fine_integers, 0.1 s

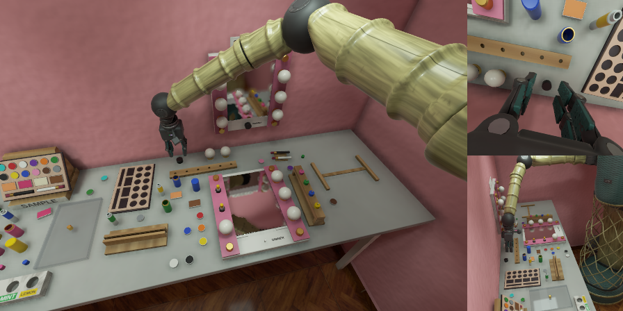R 869 -358 913, 7 -7 -99, 72 70 0, 44. Camera 284 7 1541, 43 -55 -72, -79 -61 0
86923,-35843,91332,11851,28045,-551,4358

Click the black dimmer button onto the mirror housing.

89420,-36691,89615,10638,28326,-557,4358
